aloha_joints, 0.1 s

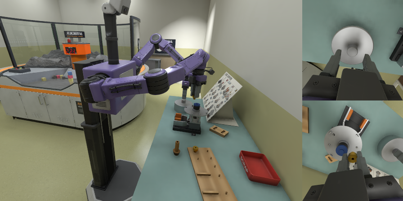R joints 101 2 97 64 -38 -127 -113, 528 50 208, 0 0 -100, -66 75 0, 23. L joints 150 36 20 112 -31 -68 53, 469 261 116, 0 0 -100, 0 -100 0, 57. Torso joints 724. Base. Camera 466 -782 507, -22 89 -40, 97 24 2
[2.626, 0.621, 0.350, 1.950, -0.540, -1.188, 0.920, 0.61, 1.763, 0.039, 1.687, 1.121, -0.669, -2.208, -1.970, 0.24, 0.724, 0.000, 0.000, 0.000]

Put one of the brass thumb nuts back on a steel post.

[2.624, 0.616, 0.352, 1.951, -0.540, -1.186, 0.923, 0.61, 1.696, 0.005, 1.745, 1.118, -0.746, -2.221, -2.185, 0.00, 0.725, 0.000, 0.000, 0.000]
